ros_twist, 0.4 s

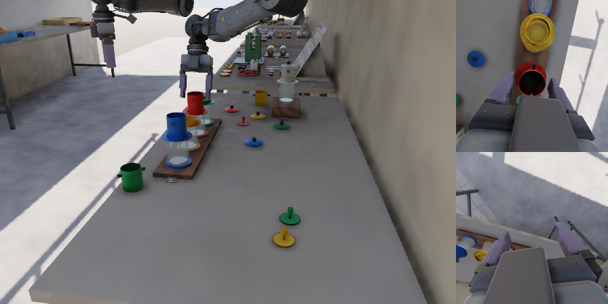R 463 6 241, 0 0 -100, 0 -100 0, 94. L 227 196 152, 18 29 -94, 86 -52 0, 72. Base. Camera 544 1311 469, -33 -85 -41, -93 36 0

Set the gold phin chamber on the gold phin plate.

right_twist: {linear: {x: 0.000, y: 0.000, z: 0.000}, angular: {x: 0.00, y: 0.00, z: 0.00}}
right_gripper: {position: 0.094}
left_twist: {linear: {x: -0.041, y: -0.030, z: 0.100}, angular: {x: -0.02, y: 0.03, z: -0.10}}
left_gripper: {position: 0.072}
cmd_vel: {linear: {x: 0.000, y: 0.000}, angular: {z: 0.000}}
